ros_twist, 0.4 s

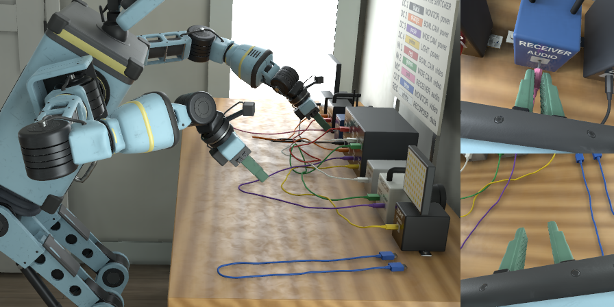R 481 -414 154, 69 14 -71, 19 -98 0, 30. L 774 285 48, 70 -4 -72, -4 -100 2, 10. Base. Camera 318 -1799 679, 7 94 -33, 100 -6 4

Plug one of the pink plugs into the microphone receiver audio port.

right_twist: {linear: {x: 0.000, y: 0.000, z: 0.000}, angular: {x: 0.00, y: 0.00, z: 0.00}}
right_gripper: {position: 0.030}
left_twist: {linear: {x: 0.001, y: -0.002, z: 0.001}, angular: {x: 0.00, y: 0.00, z: 0.00}}
left_gripper: {position: 0.000}
cmd_vel: {linear: {x: 0.001, y: 0.000}, angular: {z: -0.001}}
